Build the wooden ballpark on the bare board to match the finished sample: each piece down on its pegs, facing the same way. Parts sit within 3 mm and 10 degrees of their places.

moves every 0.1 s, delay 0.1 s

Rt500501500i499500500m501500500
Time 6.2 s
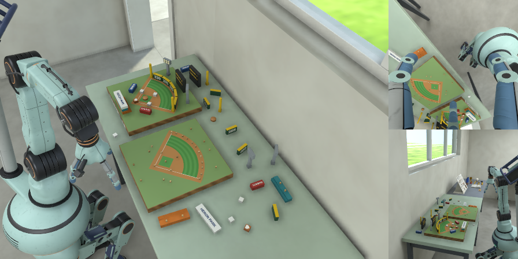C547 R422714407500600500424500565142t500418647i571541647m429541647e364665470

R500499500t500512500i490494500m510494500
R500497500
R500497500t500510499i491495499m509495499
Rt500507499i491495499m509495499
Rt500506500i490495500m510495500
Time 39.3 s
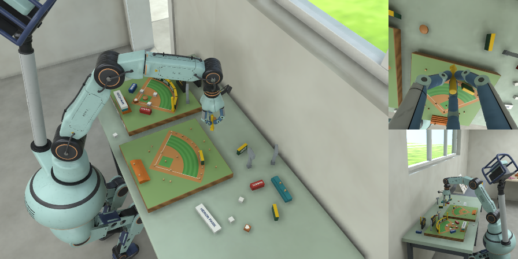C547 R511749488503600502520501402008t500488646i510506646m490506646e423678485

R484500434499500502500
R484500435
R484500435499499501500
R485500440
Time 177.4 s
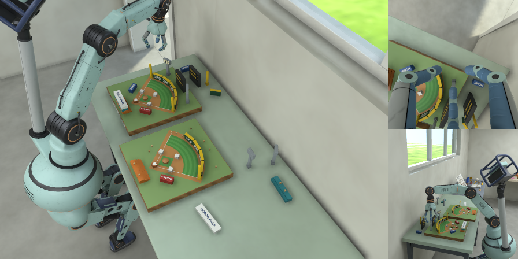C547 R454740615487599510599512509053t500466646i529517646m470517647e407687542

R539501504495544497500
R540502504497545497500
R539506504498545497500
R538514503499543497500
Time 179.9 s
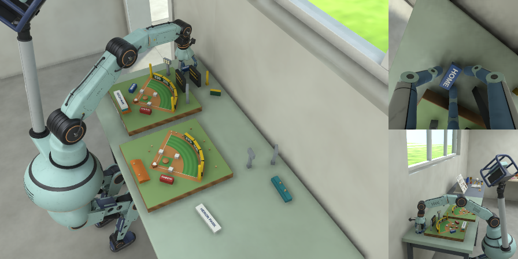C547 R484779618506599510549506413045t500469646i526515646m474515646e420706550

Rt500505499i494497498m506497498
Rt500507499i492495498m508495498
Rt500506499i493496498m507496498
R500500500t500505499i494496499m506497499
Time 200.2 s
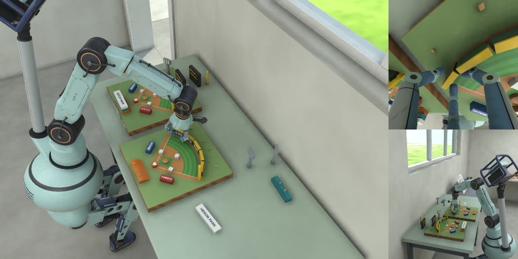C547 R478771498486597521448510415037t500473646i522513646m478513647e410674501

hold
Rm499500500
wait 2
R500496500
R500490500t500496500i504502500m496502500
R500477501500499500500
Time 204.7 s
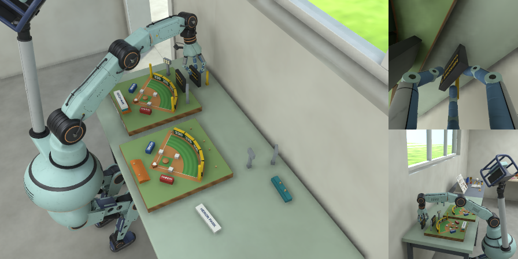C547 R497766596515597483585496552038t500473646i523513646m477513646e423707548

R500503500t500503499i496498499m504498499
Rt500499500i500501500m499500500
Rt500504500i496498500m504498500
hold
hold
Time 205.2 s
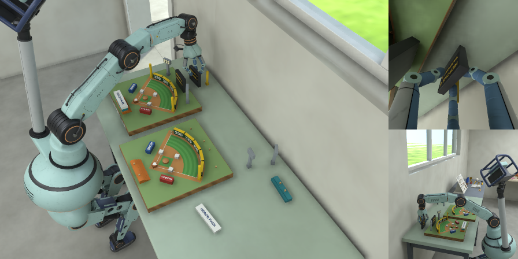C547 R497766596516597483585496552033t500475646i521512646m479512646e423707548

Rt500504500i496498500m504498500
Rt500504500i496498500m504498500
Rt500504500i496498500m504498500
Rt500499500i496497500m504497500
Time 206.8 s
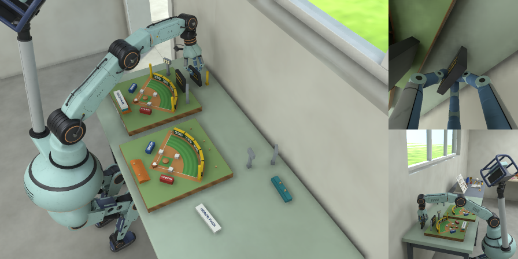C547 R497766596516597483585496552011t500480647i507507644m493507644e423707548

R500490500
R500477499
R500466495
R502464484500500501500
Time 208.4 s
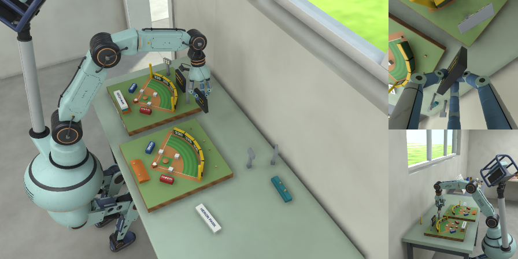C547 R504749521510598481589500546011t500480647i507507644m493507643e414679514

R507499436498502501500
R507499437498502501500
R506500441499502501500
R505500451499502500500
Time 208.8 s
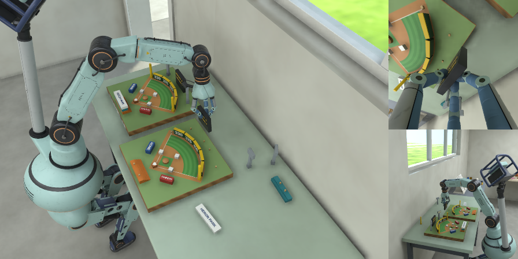C547 R507749497508597479590502543011t500480647i507507644m493507643e416679506

R504500464
R502501481499501500500
R501504492
R500511498
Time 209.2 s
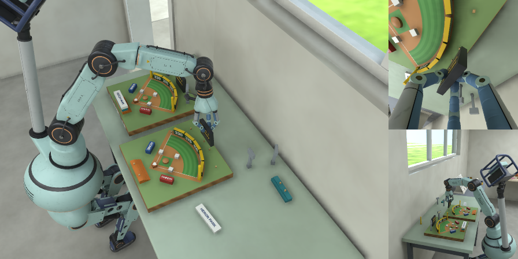C547 R508749484508597479591502542011t500480647i507507644m493507643e418679503

R500516500
R500513501
R500508500
R500503500
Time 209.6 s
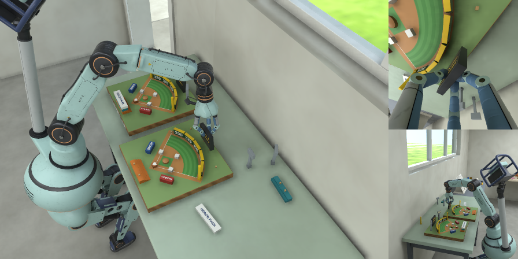C547 R508755484508597478591502541011t500480647i507507644m493507643e418680503

R500501500
hold
hold
R499501500
R499502501500499501500
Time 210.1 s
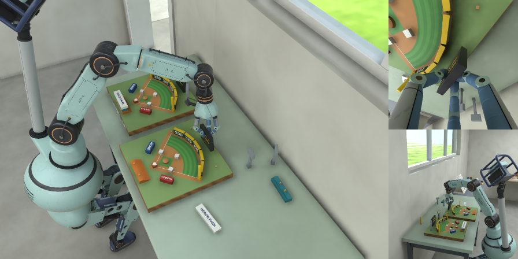C547 R508756484508597478591502541011t500480647i507507644m493507643e418680503

R499502501
R499502501
R499502501501500500500
R500503500
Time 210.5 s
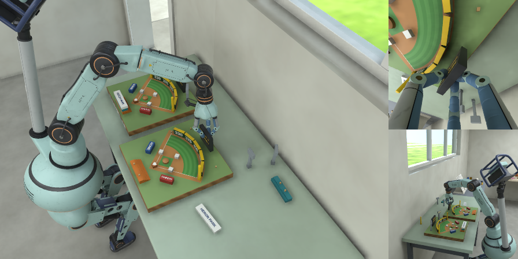C547 R508757484507597479591503542011t500480647i507507644m493507643e418680503

R500503499
R500503500
R500503501
R500503500
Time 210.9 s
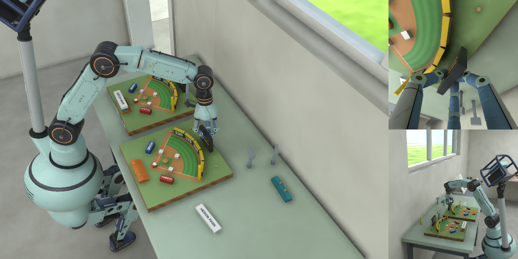C547 R508758484507598479591503542011t500480647i507507644m493507643e419680503

R500503500
R500503500
hold
hold
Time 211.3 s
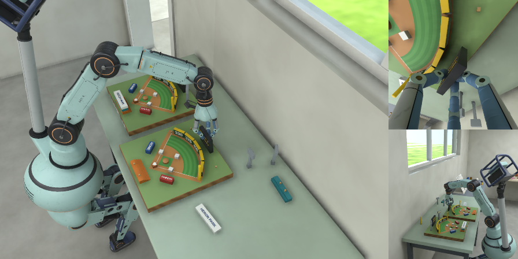C547 R508759484507598479591502542011t500480647i507507644m493507643e419680503

hold
Rt500509496i497495498m503495498
Rt500502498i506500501m494500501
R500499500t500493500i515505503m485505503
Rt500491500i518507503m482507503
Rt500491500i516507502m484507502
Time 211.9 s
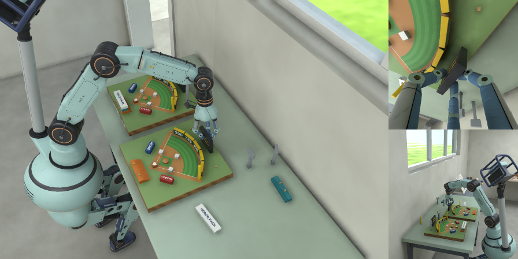C547 R508759484507598479591503542030t500474647i519511646m481511646e419680503

Rt500496500i507504501m493504501
Ri502501500m498501500
hold
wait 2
R502495501
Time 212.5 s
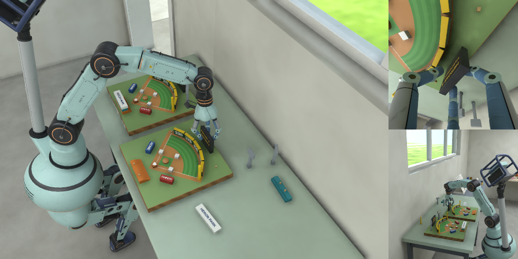C547 R508759484507598479591503542043t500470647i525515647m474515647e419680503

R503489503t500505500i495497500m504497500
R503480507500499500500
R501474514501497500500t500505500i495497500m504498500
R500479529502495500500t500505500i496498500m504498500
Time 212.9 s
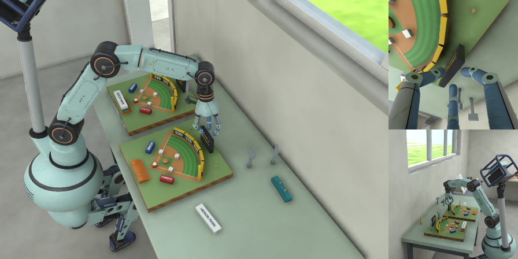C547 R509750489508598480589502545033t500476647i520512647m478512647e418680503

R499490544502494500500t500504499i495497498m505498498
R500496555503492500500t500502500i499499500m502499500
R500499561504490500500
R500500564504490500500m500500501
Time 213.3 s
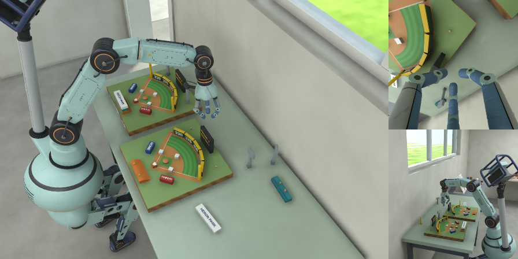C547 R509748510510598485584500555027t500479647i518511646m481511646e417680509

R501500564504490500500
R502500566504490499500
R502501565504490499500
R502501564504490499500
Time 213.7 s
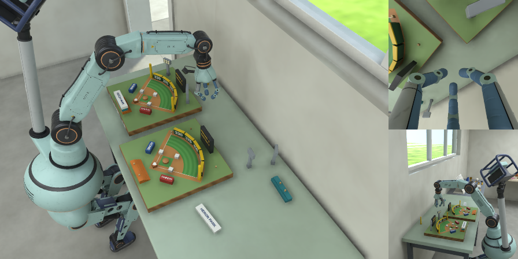C547 R509749539512599491575497566027t500479647i519511647m481511647e419684518

R502500563504490498500
R501500564504490498500
R501500565504490498500
R502501562504490498500
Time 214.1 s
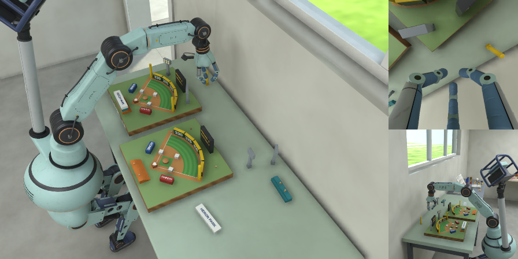C547 R510748566515599498564492576027t500479647i519511647m481511647e424692528

R502501560504490497500
R502501549503492498500
R501500536502494498500
R501502520
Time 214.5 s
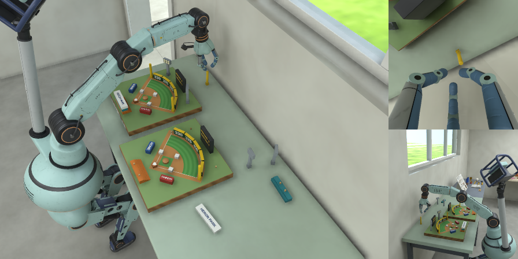C547 R511749588518598504554487583027t500479647i519511647m481511647e428704538

R500504508501499500500
R500511503
R501516501500500501500
R500513500
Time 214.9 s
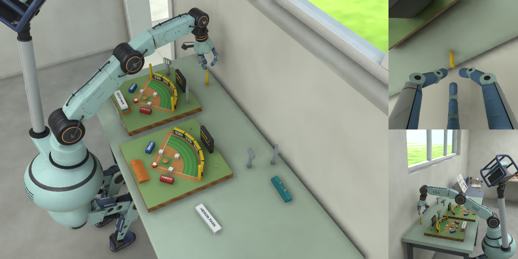C547 R511754590517598504553487584027t500479647i519511647m481511647e429706540

R500508499
R500503499499500500500
R501502500
hold
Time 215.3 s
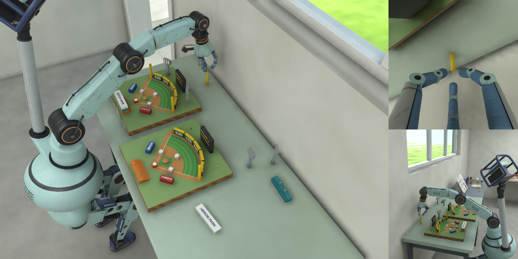C547 R511755590517598503553488584027t500479647i519511647m481511647e429706540

hold
hold
R499502500
R499505500500499501500
R500510500
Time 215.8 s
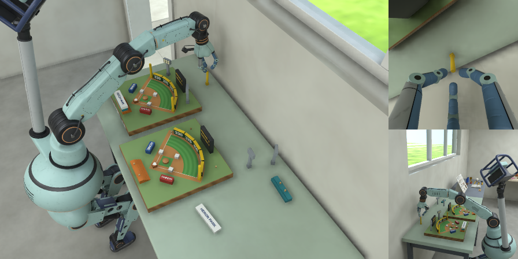C547 R511757590517599503553488584027t500479647i519511647m481511647e429706540

R501516501
R500519501
R499520501
R499519500
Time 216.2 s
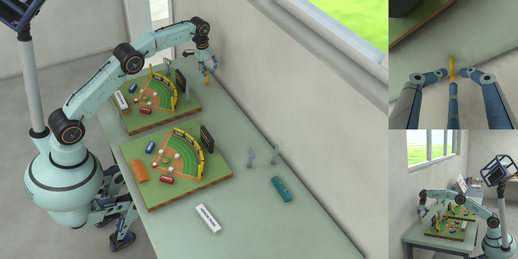C547 R511764591516599503553488584027t500479647i519511647m481511647e429706540

R500517500t500504500i496498500m504498500
R500513500t500504499i495497498m504497498
R500507500t500503500i497498500m503498500
R500503500t500503499i496498499m504498499
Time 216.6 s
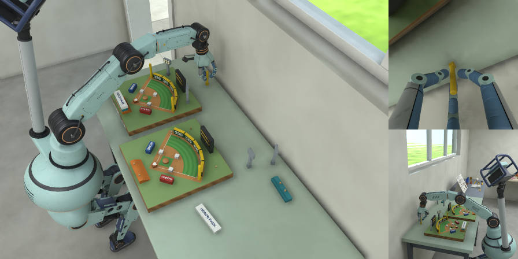C547 R511770591516599503553488584019t500482646i515508646m485509646e429706540

Rt500499500i501501500m499501500
Rt500500501i501500500m500500501
Rt500504501i497498501m503498501
Ri497498500m503498500
Rt500506500i496498500m505497500
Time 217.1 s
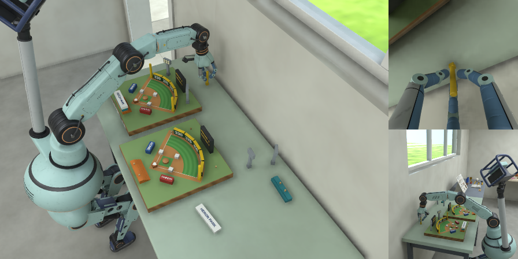C547 R511770591517599503553488584013t500486647i513507647m487507647e429706540

Rt500506500i495498500m505497500
Rt500504500i496498500
Rt500503498i497498498m504498497
Rt500506496i493495495m508495494
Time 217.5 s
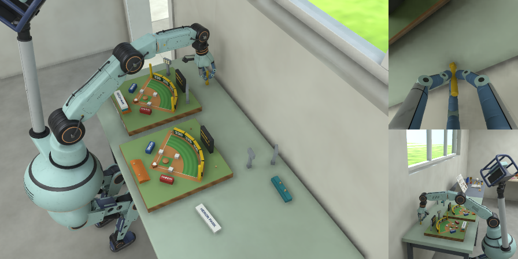C547 R511770591517599503553488584009t500489648i511507647m489507648e429706540

Rt500507496i492495495m509495494
hold
Rm508496496
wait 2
R500496500
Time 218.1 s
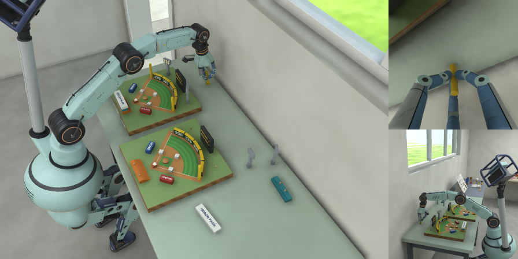C547 R511770591517599503553488584008t500489647i511506646m490506646e429706540

R500490500
R500476498500499500500
R498464495
R493455485500496500500
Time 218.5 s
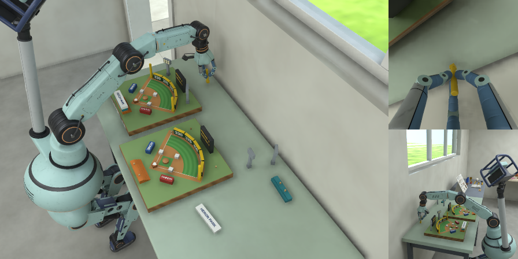C547 R510760590517599504552488585008t500489647i511506646m490506646e428704539

R487452472499493501500
R480450456499490502500
R475455445499487502500
R472466437499485502500
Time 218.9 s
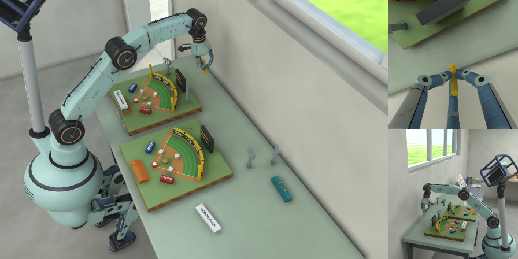C547 R504742576515599505542489590008t500489647i511506646m490506646e418687527

R471480436499485502500
R470491436499484502500
R470497437499485502500
R471500436498485502500
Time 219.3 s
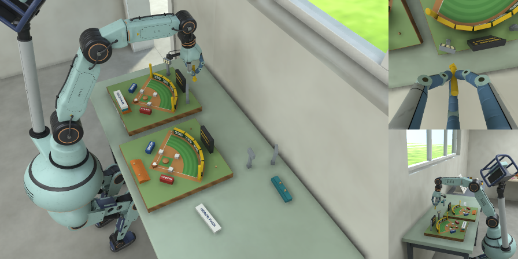C547 R491735549512599507520490597008t500489647i511506646m490506646e400671513

R471500434498484502500
R471500436499484502500
R471501437499485502500
R474506443499487501500
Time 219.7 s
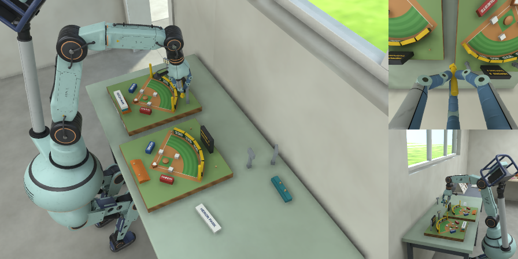C547 R478735521508599509497491600008t500489647i511506646m490506646e386665506

R478511452499489501500
R485521467499492501500
R492530482499495501500
R498537492i491496495m507496496
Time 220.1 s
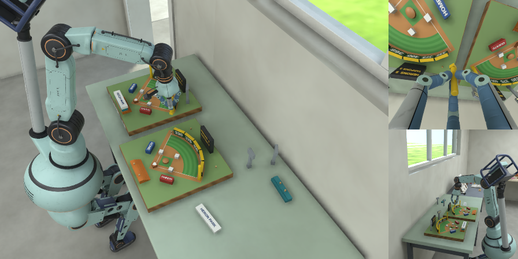C547 R470741504506599510483491598008t500489647i511506646m490506646e382664506

R500539497
R500534500
R499526500
R499516500
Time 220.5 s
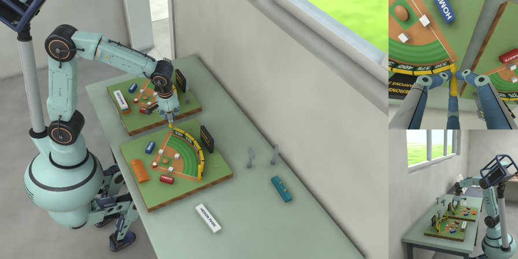C547 R470756502505599509482492598008t500489647i510506646m489506646e386665506

R500507500
hold
R501501500
hold
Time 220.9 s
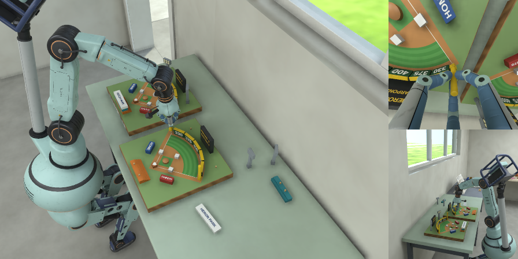C547 R470759502505599509482492598008t500489647i510506646m489506646e386665506

R500500500
hold
hold
R500501500500499500500
R500502501
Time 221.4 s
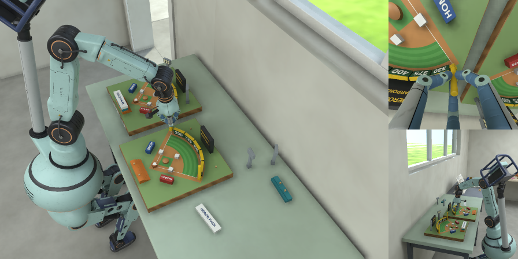C547 R470760502505599509481492598008t500489647i510506646m489506646e386665506

R500503501500498499500
R500503501500498499500
R500503500
R500503500
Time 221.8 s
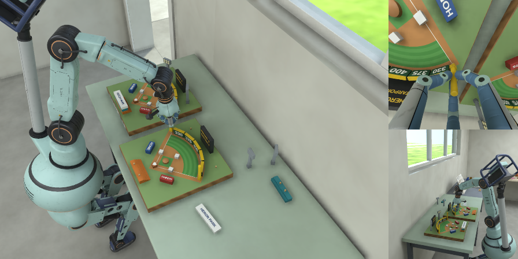C547 R470761503506599509479492597008t500489647i510506646m489506646e386665506

R500503500
R500503500
R500503500
R500503500
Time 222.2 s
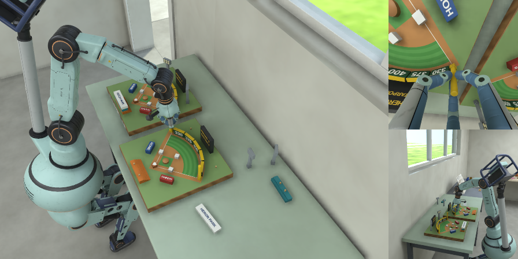C547 R470762503506599509479492598008t500489647i510506646m489506646e387666506

R500503500
R500503500
hold
R500501500
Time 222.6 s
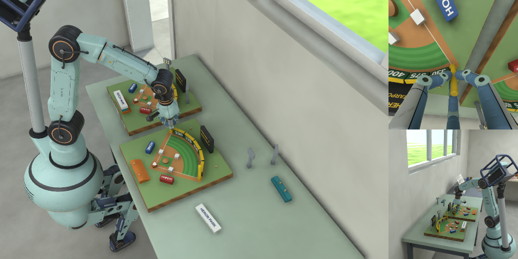C547 R470763503506599509479492598008t500489647i510506646m489506646e387666506

hold
Ri493495495m508497496
Rt500504498i494496497m506498497
Rt500502499i498499499m502499499
R500499500t500499500i500501500m499500500
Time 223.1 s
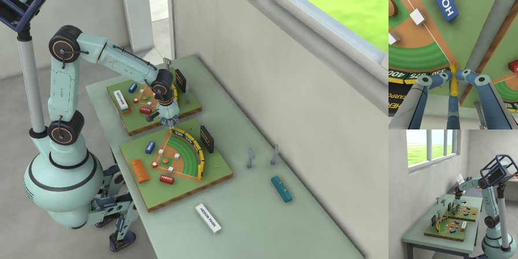C547 R470763503506599509479492598009t500489647i511506646m489507646e387666506

Rt500497500i502502500m497501500
Rt500495500i504502500m496502500
Rt500491500i507504500m493504500
Rt500493500i505502500m495503500
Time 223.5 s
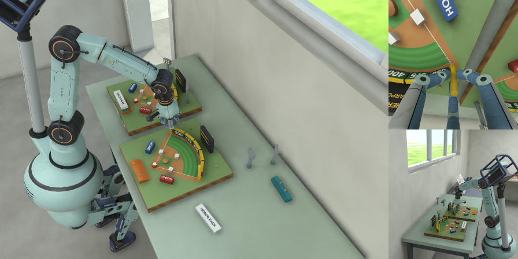C547 R470763503506599509479492598019t500483647i515509646m485509646e387666506

hold
hold
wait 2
R500497500
R500491500
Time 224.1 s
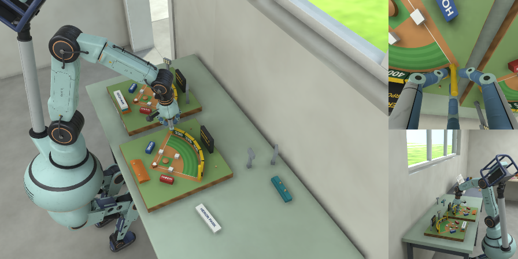C547 R470763503506599509479492597026t500479647i518510646m482511646e387666506

R500481500
R500473500
R500469500
R500470500
